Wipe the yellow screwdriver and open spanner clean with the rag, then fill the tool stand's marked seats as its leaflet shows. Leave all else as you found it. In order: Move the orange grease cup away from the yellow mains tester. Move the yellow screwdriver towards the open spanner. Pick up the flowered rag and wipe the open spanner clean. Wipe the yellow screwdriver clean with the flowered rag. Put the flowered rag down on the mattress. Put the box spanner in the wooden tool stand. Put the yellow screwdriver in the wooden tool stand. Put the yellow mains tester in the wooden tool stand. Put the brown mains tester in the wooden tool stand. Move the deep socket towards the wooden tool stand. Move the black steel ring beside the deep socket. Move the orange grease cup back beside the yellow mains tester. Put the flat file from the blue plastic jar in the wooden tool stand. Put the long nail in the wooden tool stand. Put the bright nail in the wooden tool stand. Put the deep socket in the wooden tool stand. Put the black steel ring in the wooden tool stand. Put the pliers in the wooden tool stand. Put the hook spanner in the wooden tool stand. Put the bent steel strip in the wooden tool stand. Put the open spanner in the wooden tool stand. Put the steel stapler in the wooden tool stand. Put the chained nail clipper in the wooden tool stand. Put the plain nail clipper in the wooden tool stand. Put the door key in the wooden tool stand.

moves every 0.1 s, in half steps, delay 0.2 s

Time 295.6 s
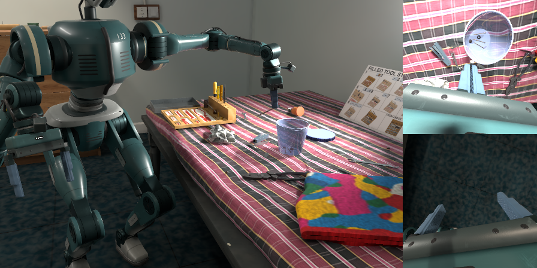C520 R406608439521594473436492424110e348606486 L569606594519598496498497400003e512546654

L479498381496540472500
L479498381494542472500
L479498379492542472500
L479496387488540475500
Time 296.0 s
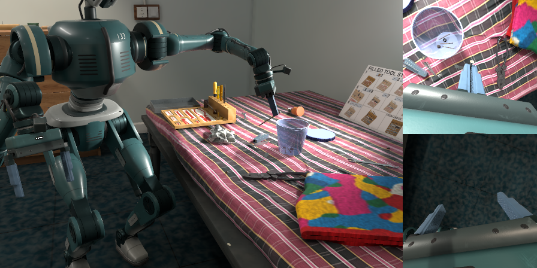C520 R406608439521594473436492424110e348606486 L565606568537592486467499406003e519547644

L486498431491524485500
L495498478
hold
hold
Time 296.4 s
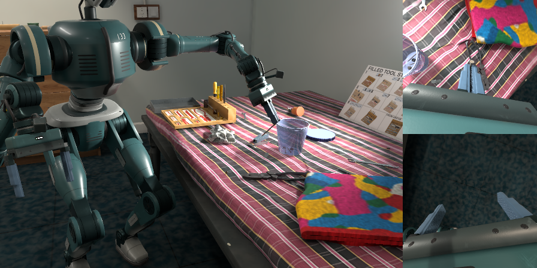C520 R406608439521594473436492424110e348606486 L561605549546584471446500416003e522548638

hold
hold
L502500502
hold
hold
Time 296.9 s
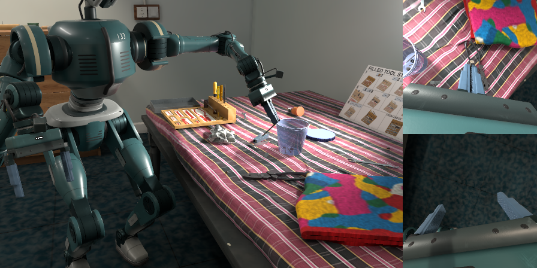C520 R406608439521594473436492424110e348606486 L561605549546584471446500416003e522548638

hold
B500499504
B499498515
B497496530
L500500502500502500500 B495493545
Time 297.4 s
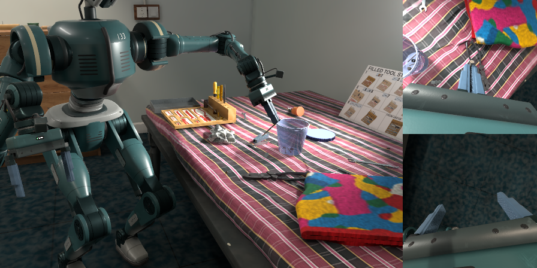C520 R409608439521594473437492423110e349606485 L562605552546584472448500415003e521548640

B494491557
L500500500 B494490565
B494489568
B494489568
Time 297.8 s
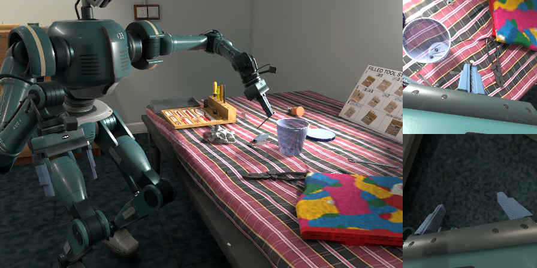C520 R427608442525594477451492413110e361606477 L560605578550584479462500408003e504548659

B494490565
B494491556
B495493545
B497495531
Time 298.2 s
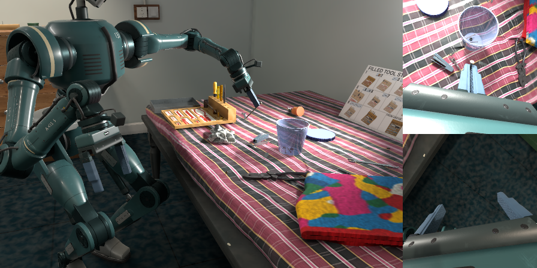C520 R448608449529594482469492405110e376606471 L551605609553584490481500402003e481548677

B499498515
B500500508
B501501516
B501501533
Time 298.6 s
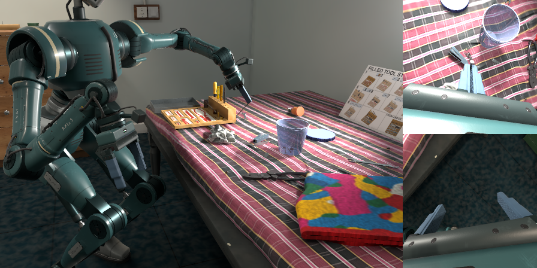C520 R454608452530594484475492404110e381606469 L547605618554584493487500401003e473548681

B500501548
B500501559
B501501566
B501501569
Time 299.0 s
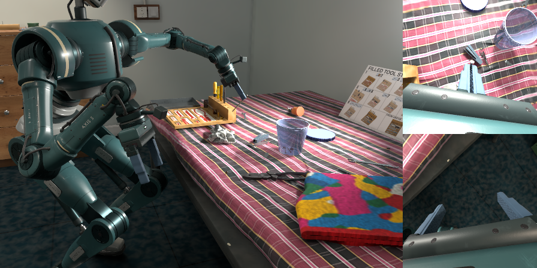C520 R468608460532594488486492401110e391606469 L542605636554584499498500400003e464548689

B501501568
B501501563
B501501554
B500501543
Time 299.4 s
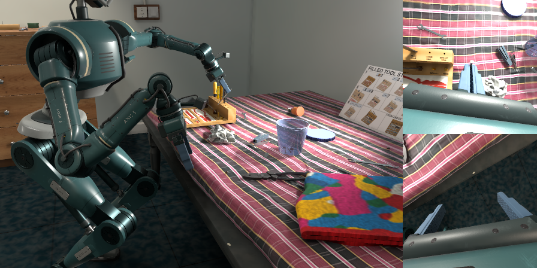C520 R491608479534594494506492401110e413606472 L527605666553584510519500402003e439548702

B500500529
B500500514
hold
hold
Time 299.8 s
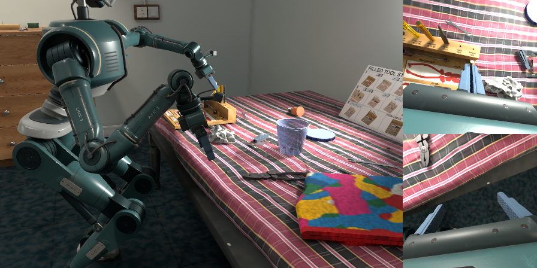C520 R502608492534594498518492402110e428606477 L515605682552584516530500405003e421548708

hold
hold
L537500537
L571502568500498500500
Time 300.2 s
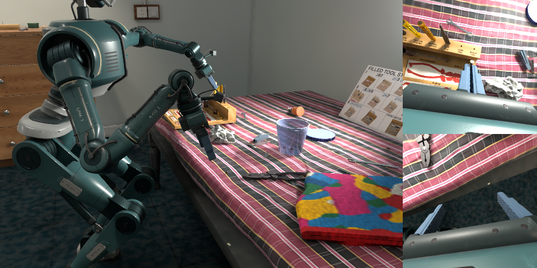C520 R501608492534594498518492402110e428606477 L515605682551584516530500405003e421548708

L563518559
L536532535
L515526516
L505510506
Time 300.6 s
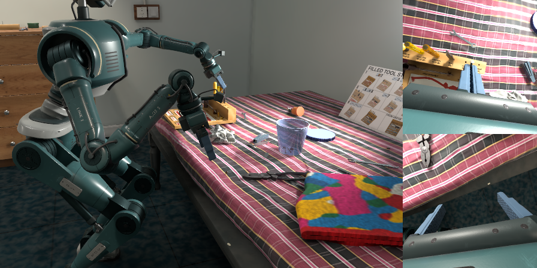C520 R501608492534594498518492402110e428606477 L527608693551584517531500405003e427549707

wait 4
L499500499
L500500497
hold
hold
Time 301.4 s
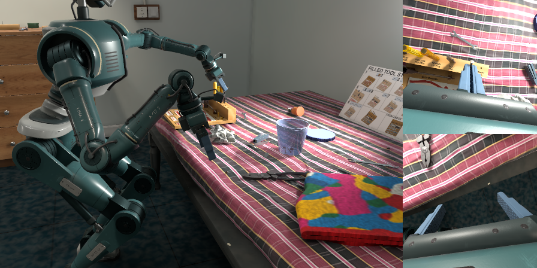C520 R501608492534594498518492402110e428606477 L528610694551584517531500405003e429550706

hold
L503498503505500485500
L507494504509500472500
L507492504511500468500
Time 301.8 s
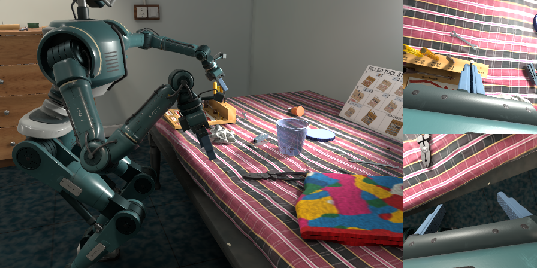C520 R501608492534594498518492402110e428606477 L528610694555582518531500405003e428550706

L507492502513500466500
L507494502513500466500
L506494503511500468500
L506492503511502468500
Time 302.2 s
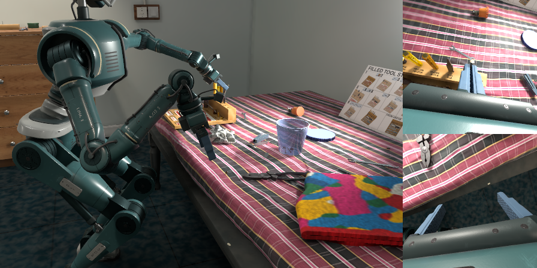C520 R501608492534594498518492402110e428606477 L530609695571566524531501405003e424550708

L506490503513502466500
L506492503511500465500
L504494502511500468500
L504502502506500478500
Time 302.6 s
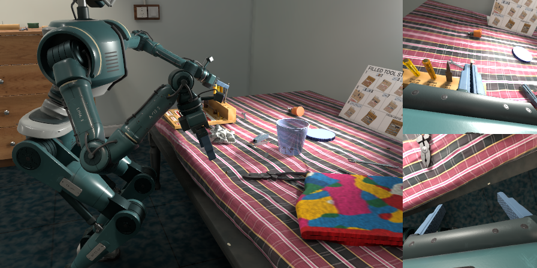C520 R501608492534594498518492402110e428606477 L531607695585544528531502405003e421552708

L503510500505500487500
L500508500503500494500
L500504500
hold
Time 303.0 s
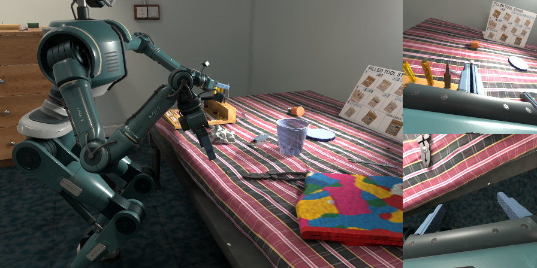C520 R501608492534594498518492402110e428606477 L532608695591529530531502405003e423555707

hold
hold
L500504500
L500510500
L500512500
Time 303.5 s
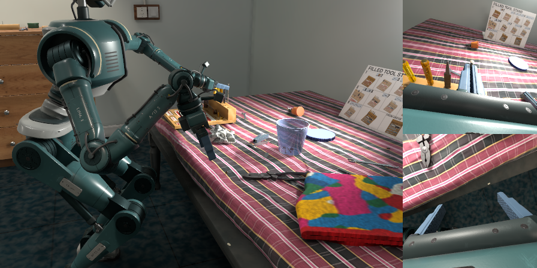C520 R501608492534594498518492402110e428606477 L532608695591529530531502405003e423555707

L500512500
L500510500
L500510500
L500512500
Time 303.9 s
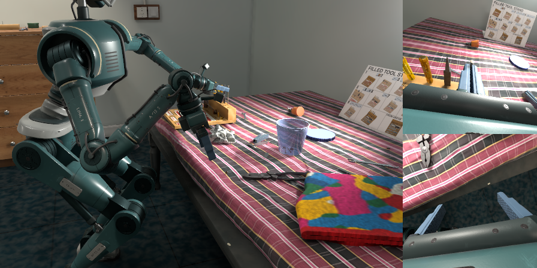C520 R501608492534594498518492402110e428606477 L532611695591529530531502405003e424556707

L500512500
L500512500
L500512500
L500510500
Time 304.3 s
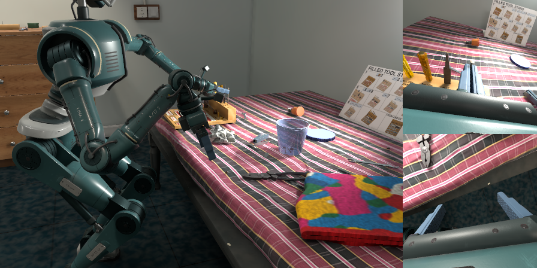C520 R501608492534594498518492402110e428606477 L532614695591529530531502405003e424557707

L500510500
L500510500
L500512500
L500512500
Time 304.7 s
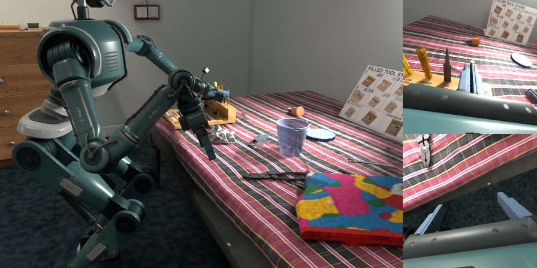C520 R501608492534594498518492402110e428606477 L532616695591529530531502405003e425558706

L500512500
L500510500e509500497
L500510500
L500510500
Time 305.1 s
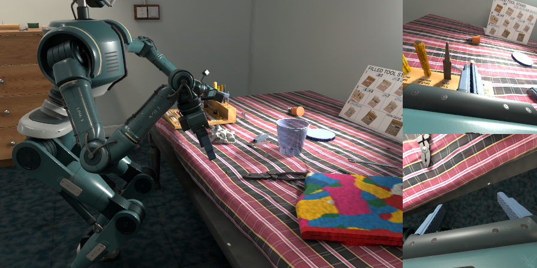C520 R501608492534594498518492402110e428606477 L532618695591530530531502405003e426559706

L500512500
L500512500
L500512500
L500512500
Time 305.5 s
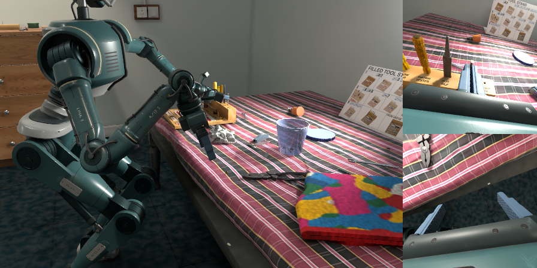C520 R501608492534594498518492402110e428606477 L532621695591529530531502405003e427559705

L500510500
L500510500
L500512500
L500510500
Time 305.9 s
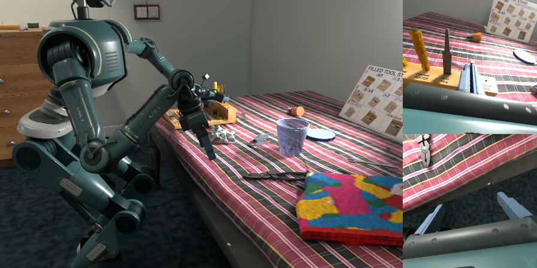C520 R501608492534594498518492402110e428606477 L532623695591529530531501405003e428560705

L500500500
hold
hold
hold
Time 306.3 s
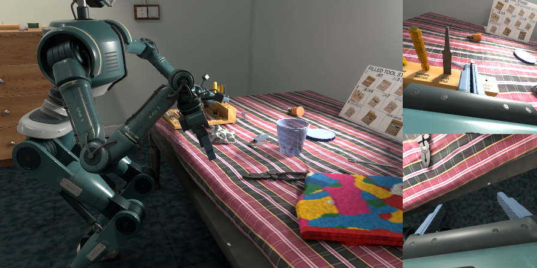C520 R501608492534594498518492402110e428606477 L532623695591529530531502405003e428561705

hold
hold
L499500499500500500512
hold
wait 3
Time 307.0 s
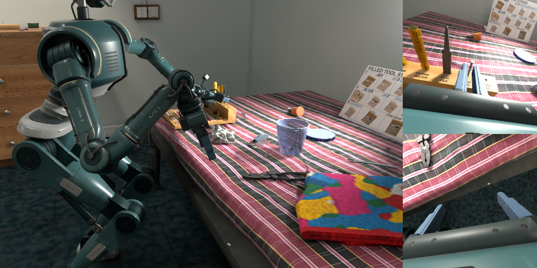C520 R501608492534594498518492402110e428606477 L532624695591529530531502405015e428561705

hold
L480482494
L461466487501502501503
L458462484507506504500
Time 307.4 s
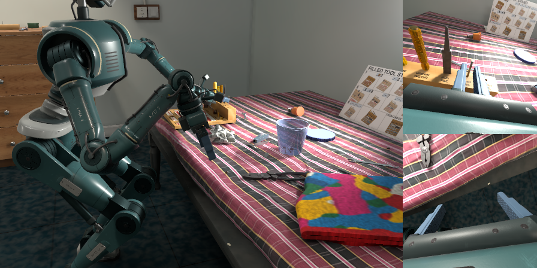C520 R501608492534594498518492402110e428606477 L532624695591529530531502405015e428561705

L467470482514514512503
L479486484523524519500
L490498490530530524504
L495506491533534527500
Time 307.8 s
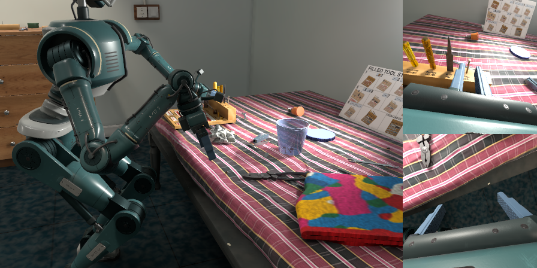C520 R501608492534594498518492402110e428606477 L523616691591533525523511403021e419553708

L495506491534534528504
L492506491534534528500
L492508491534534528504
L492508491534534528500
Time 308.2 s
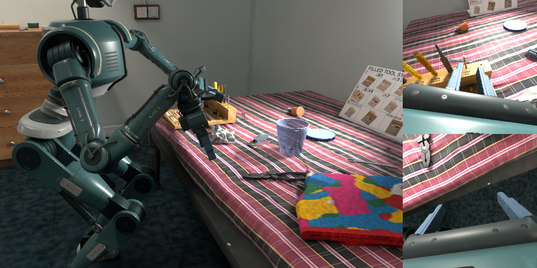C520 R501608492534594498518492402110e428606477 L521617689587547513494537407029e415550709

L493508493534534528503
L490510493536534530500
L490512493536534530504
L490510493534534528500
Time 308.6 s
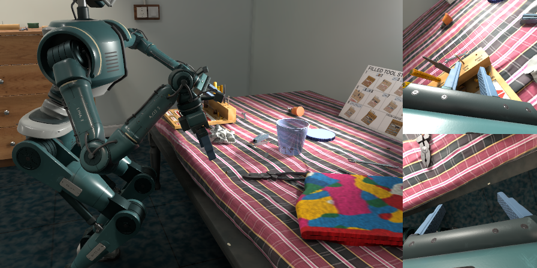C520 R501608492534594498518492402110e428606477 L519619688578563506462554425036e415549709

L490510493534534528504
L489510494536534530500
L490508495536534530504
L489508497534534528500
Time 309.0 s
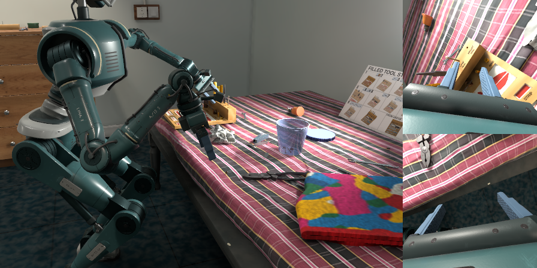C520 R501608492534594498518492402110e428606477 L517621686564577506434559454044e418550709

L489510497534536528504
L489510497534534528500
L492506497534534528504e536498491
L490506498534534528500
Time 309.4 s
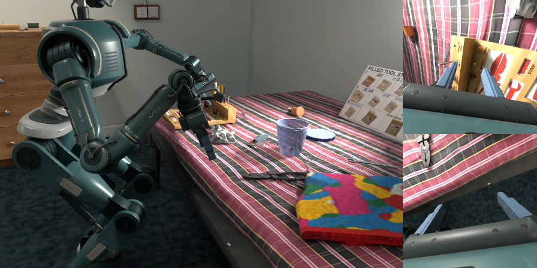C520 R501608492534594498518492402110e428606477 L515623685548587513414549489052e424551707

L492506500534534528504
L490506498534532528500
L490504498536532527504
L492504500534534528500
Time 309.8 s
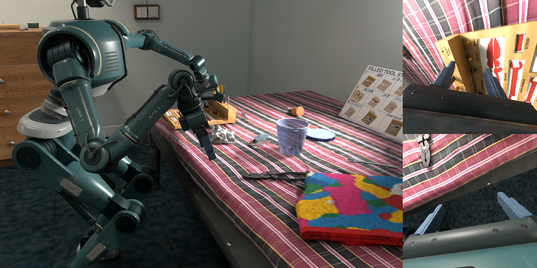C520 R501608492534594498518492402110e428606477 L513624685535591524407531519060e430551706

L493504501533532527500
L496502498521518516500
hold
L500500500500500500500
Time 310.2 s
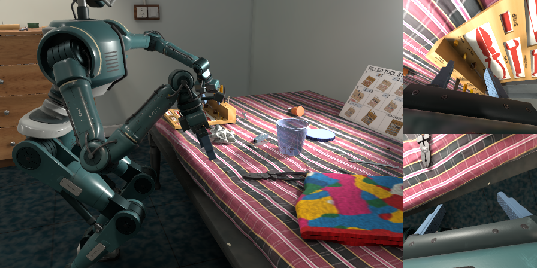C520 R501608492534594498518492402110e428606477 L511625685524588541413501549064e439552702

hold
B500500499
B502496491
B505488476
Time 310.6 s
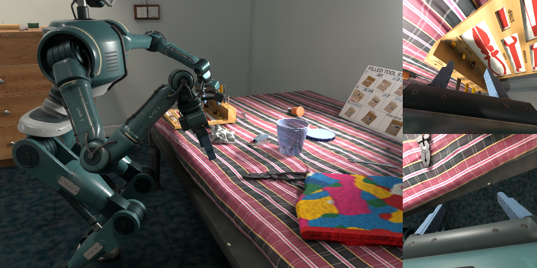C520 R501608492534594498518492402110e428606477 L511625685523588542413500549064e439552702

B508480459
B510474446
L500500500 B511470439
B512468436
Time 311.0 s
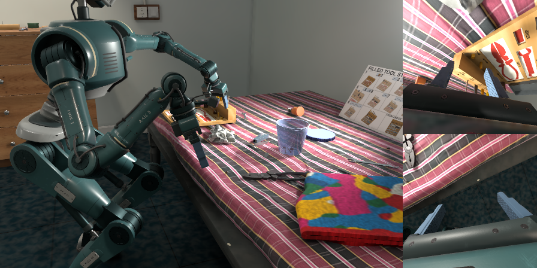C520 R496608476534594495509492401110e423606470 L522625667527588539418500557064e449552693

B511470438
B510474446
B508480458
B505488474
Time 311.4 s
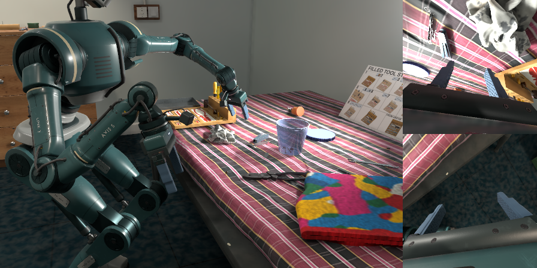C520 R477608441532594489488492401110e402606448 L543625622535588533431500573064e479552660

B502496489
B505498489
B513496475
B523491457
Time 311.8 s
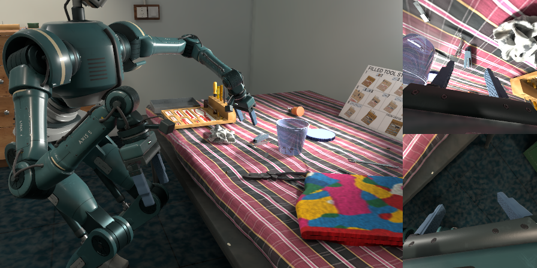C520 R471608433532594486482492402110e397606444 L547625610537588531435500576064e486552651

B529488444
B533486437
B534486435
B532486439
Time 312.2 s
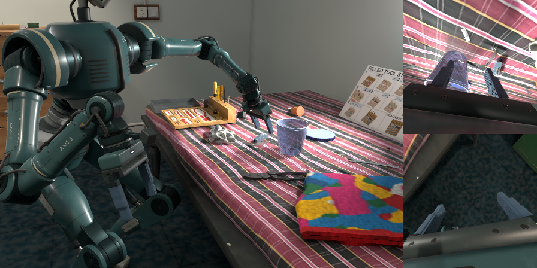C520 R460608413529594482467492406110e389606436 L564625576541588525449500586064e509552626

B527488447
B520492460
B511496477
hold
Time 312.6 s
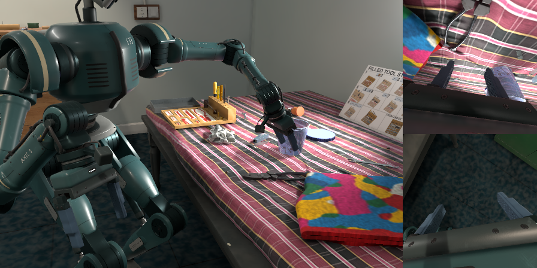C520 R446608394526594477452492413110e379606429 L575625538544588518463500593064e529552597

hold
hold
hold
hold
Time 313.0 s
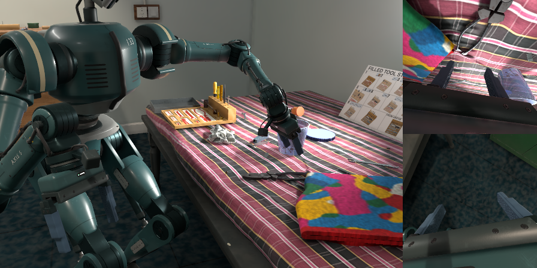C520 R445608394525594477451492413110e378606429 L575625536545588517464500593064e531552595

L536514501
L572528501
L585534501
L584532503
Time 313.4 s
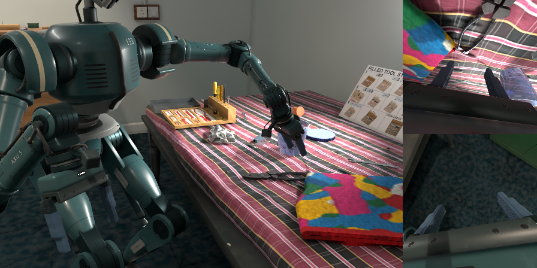C520 R445608394525594477451492413110e378606429 L583628536545588517464500593064e532553592

L584530503
L578530502
L548518500
hold
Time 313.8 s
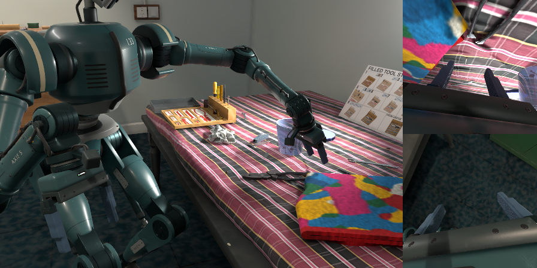C520 R445608394525594477451492413110e378606429 L601635537544588517464499593064e534557582

L502500498
hold
hold
hold
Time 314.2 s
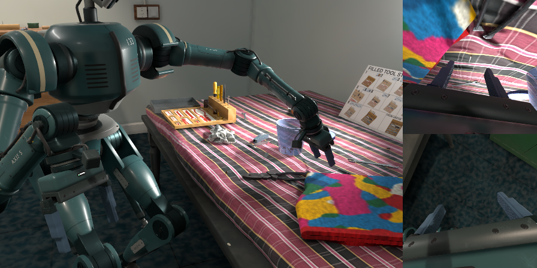C520 R445608394525594477451492413110e378606429 L603636536545588517464500593064e535558581

hold
L500500502
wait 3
L509508505500500500485
L521518511500500502469
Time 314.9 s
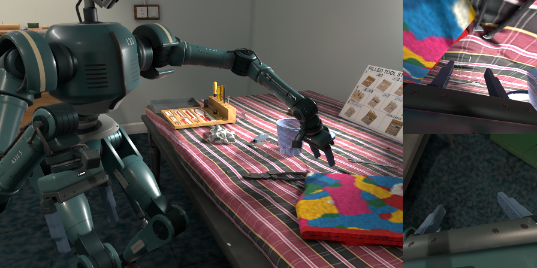C520 R445608394525594477451492413110e378606429 L603636537545588517464500593064e535558581

L525522511
L525520511498500502466
L521520509498500502500
L519520508
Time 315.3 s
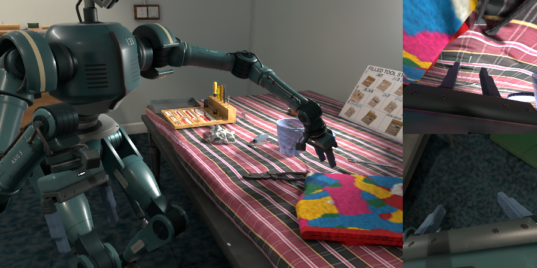C520 R445608394525594477451492413110e378606429 L608640539543589517464500593034e535560578

L513522506500500502500
L508522503
L504522501
L500524500
